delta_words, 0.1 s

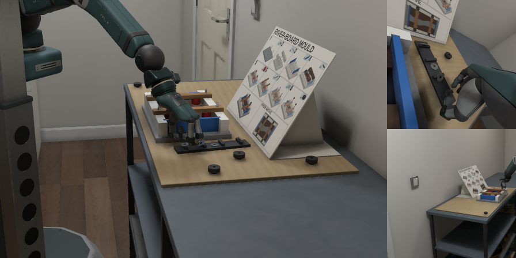R -15 509 1309, 0 100 0, 71 0 -70, 15, tips 17 26 107, 17 68 108, 6 43 74. Base. Camera 1405, 1 34 94, 100 -2 0

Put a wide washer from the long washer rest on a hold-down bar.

R down 7 close 1t500500500i500500500m500500500 B500500500
